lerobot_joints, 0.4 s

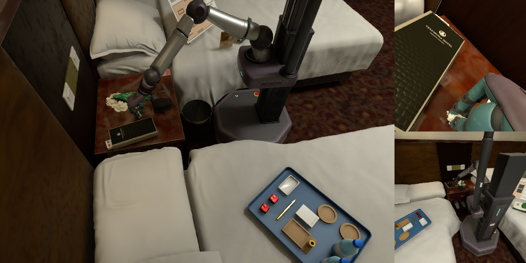R joints 1 65 30 70 -67 20 45, 714 201 576, 0 0 -100, 95 30 0, 0, tips 15 38 125, 23 48 125, 8 49 126, -10 40 59, -21 39 53. Torso joints 433. Base. Camera 476 1063 1546, -5 -59 -80, -100 9 -1
{"j1.pos": 1.2, "j2.pos": 65.4, "j3.pos": 30.0, "j4.pos": 70.3, "j5.pos": -67.2, "j6.pos": 20.2, "j7.pos": 45.0, "grip.pos": 0, "thumb_x.pos": 15.0, "thumb_y.pos": 38.2, "thumb_z.pos": 125.2, "index_x.pos": 23.4, "index_y.pos": 47.8, "index_z.pos": 124.9, "middle_x.pos": 8.0, "middle_y.pos": 48.6, "middle_z.pos": 126.1, "ring_x.pos": -9.8, "ring_y.pos": 40.3, "ring_z.pos": 58.8, "little_x.pos": -21.3, "little_y.pos": 39.4, "little_z.pos": 53.5, "t1.pos": 433.0, "forward.pos": 0.0, "left.pos": 0.0, "turn_left.pos": 0.0}

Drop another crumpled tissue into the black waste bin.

{"j1.pos": 5.2, "j2.pos": 60.6, "j3.pos": 35.5, "j4.pos": 73.9, "j5.pos": -66.6, "j6.pos": 24.2, "j7.pos": 42.6, "grip.pos": 0, "thumb_x.pos": 16.9, "thumb_y.pos": 59.1, "thumb_z.pos": 117.2, "index_x.pos": 20.6, "index_y.pos": 39.1, "index_z.pos": 121.7, "middle_x.pos": 5.5, "middle_y.pos": 38.4, "middle_z.pos": 120.6, "ring_x.pos": -9.9, "ring_y.pos": 41.4, "ring_z.pos": 56.7, "little_x.pos": -21.5, "little_y.pos": 41.2, "little_z.pos": 51.3, "t1.pos": 433.6, "forward.pos": 0.0, "left.pos": 0.0, "turn_left.pos": 0.0}
